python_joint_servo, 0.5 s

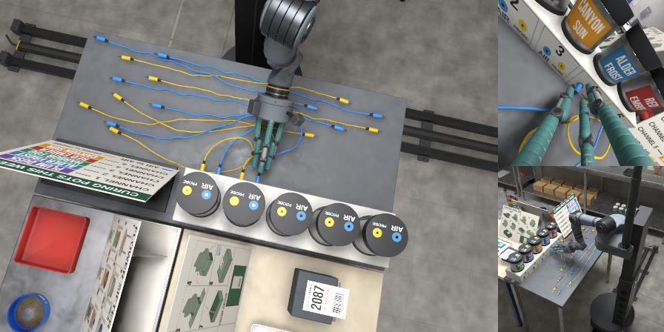R joints -80 100 98 103 12 -95 111, 558 72 74, 86 -2 -51, 51 0 86, 30. Torso joints 949. Base. Camera 773 46 1058, -20 -1 -98, -19 98 3
arm.servo_j([-1.405, 1.751, 1.703, 1.802, 0.215, -1.659, 1.944])
arm.gripper.move(0.030)
torso.move(0.949)
base.move(0.000, 0.000, 0.000)

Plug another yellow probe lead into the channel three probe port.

arm.servo_j([-1.283, 1.917, 1.642, 1.970, -0.246, -1.645, 1.701])
arm.gripper.move(0.023)
